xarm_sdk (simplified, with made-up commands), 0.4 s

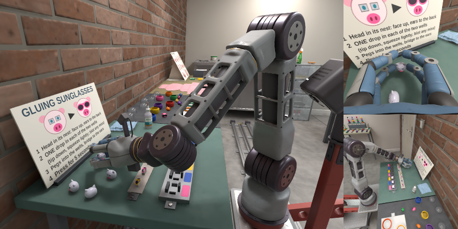R 803 194 52, 88 -37 -32, -40 -91 -6, 6, tips 18 -12 145, 18 10 144, -18 19 146, -18 -19 146. Camera 522 652 332, 17 -93 -32, -98 -18 1
arm.set_servo_cartesian([803.1, 193.7, 51.9, -168.6, -71.2, -34.6])
arm.set_gripper_position(41)
arm.move_thumb(18.4, -12.0, 144.8)
arm.move_index(18.4, 10.1, 143.7)
arm.move_middle(-18.4, 19.3, 146.4)
arm.move_ring(-18.4, -19.4, 146.4)

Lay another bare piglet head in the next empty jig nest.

arm.set_servo_cartesian([749.4, 166.8, 60.1, -139.9, -57.0, -37.5])
arm.set_gripper_position(39)
arm.move_thumb(18.4, -11.8, 144.7)
arm.move_index(18.4, 10.0, 143.4)
arm.move_middle(-18.4, 10.3, 143.7)
arm.move_ring(-18.4, -10.7, 143.8)
